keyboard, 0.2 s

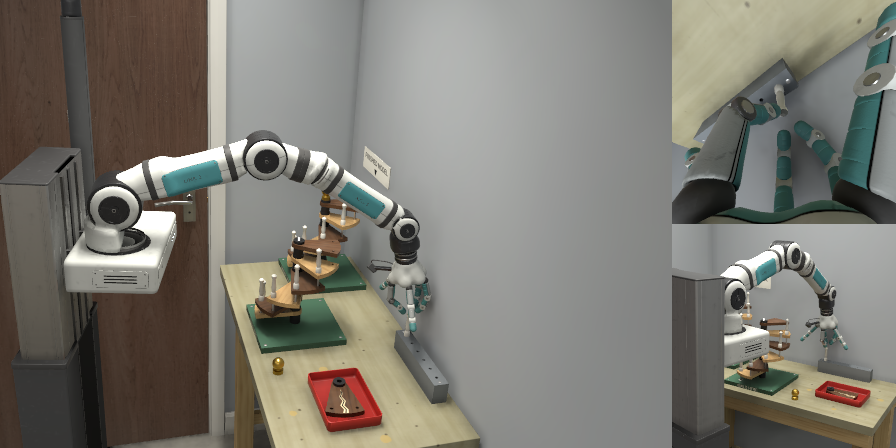R 263 889 1597, 18 98 6, 94 -19 28, 25, tips 0 -20 147, 113 -37 129, 12 17 146, -12 16 147, -111 -36 131. Base. Camera 1017, 3 38 92, 100 -7 0

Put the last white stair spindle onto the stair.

> d1 f19
